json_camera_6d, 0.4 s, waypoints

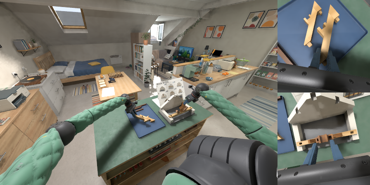R 444 95 863, -16 59 79, 90 -23 36, 35. L -33 228 916, 46 84 29, -45 50 -74, 18. Base. Camera 1609, 0 -84 -54
{"right": {"position": [0.444, 0.095, 0.863], "rotation": [-0.395, -0.771, 0.500, 0.905, -0.232, 0.357], "gripper": 0.035}, "left": {"position": [-0.033, 0.228, 0.916], "rotation": [0.765, -0.206, -0.610, -0.451, 0.504, -0.737], "gripper": 0.018}, "base": [0.000, 0.000, 0.000]}

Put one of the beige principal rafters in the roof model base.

{"right": {"position": [0.370, 0.068, 0.788], "rotation": [-0.416, -0.812, 0.409, 0.835, -0.163, 0.526], "gripper": 0.035}, "left": {"position": [-0.001, 0.158, 0.863], "rotation": [0.586, -0.040, -0.810, -0.477, 0.791, -0.384], "gripper": 0.000}, "base": [0.000, 0.000, 0.000]}
